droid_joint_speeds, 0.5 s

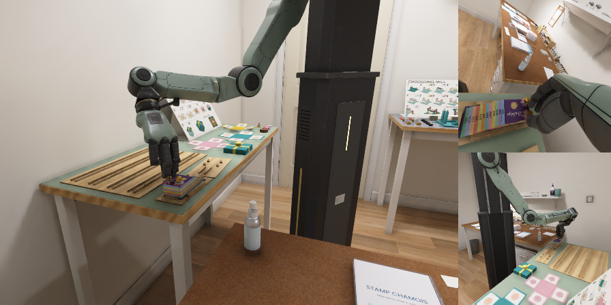R joints -89 27 70 37 -97 -88, -29 545 83, 0 1 -100, -100 -1 0, 16, tips 19 39 148, 30 74 150, 8 74 149, -14 48 79. Torso joints 735. Base. Camera -705 721 342, 84 -46 -30, -49 -87 -1

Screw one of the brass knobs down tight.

[-0.11, 0.45, -0.84, -0.22, -0.29, -1.11, 0.86, 0.000, 0.000, 0.000, 0.000, 0.000, 0.000, 0.000, 0.000, 0.000, 0.000, 0.000, 0.000, 0.000, 0.000, 0.000, 0.000]
